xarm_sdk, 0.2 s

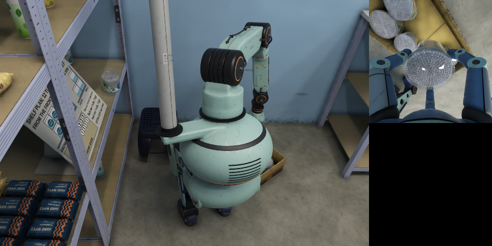R 253 -361 238, 0 -1 -100, -78 -63 1, 80, tips 0 -50 147, 41 22 146, -41 22 146. Base. Camera -818 392 1393, 71 -23 -66, -29 -96 2
arm.set_servo_cartesian([253.0, -361.5, 237.8, 179.7, -0.7, -51.2])
arm.set_gripper_position(478)
arm.move_thumb(0.0, -50.4, 146.6)
arm.move_index(40.9, 21.8, 146.5)
arm.move_middle(-41.4, 22.2, 146.5)
base.move(0.0, 0.0, 0.0)

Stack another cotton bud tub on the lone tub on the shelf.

arm.set_servo_cartesian([283.3, -321.3, 266.8, 179.9, 0.9, -45.7])
arm.set_gripper_position(388)
arm.move_thumb(0.0, -41.0, 145.7)
arm.move_index(22.9, 14.8, 143.5)
arm.move_middle(-24.4, 15.2, 143.5)
base.move(0.2, 0.1, 0.0)
